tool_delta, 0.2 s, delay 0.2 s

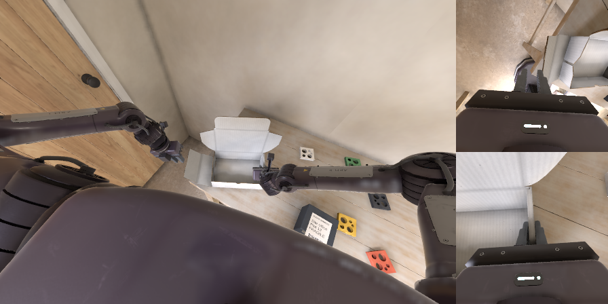R 172 685 314, 9 76 65, 100 -7 -5, 12. L -219 604 316, 22 98 3, 97 -21 -6, 20. Base. Camera 1500, 0 86 51, 100 0 0

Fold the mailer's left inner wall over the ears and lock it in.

R498500502499502500498 L498501568459496499500 B500500500
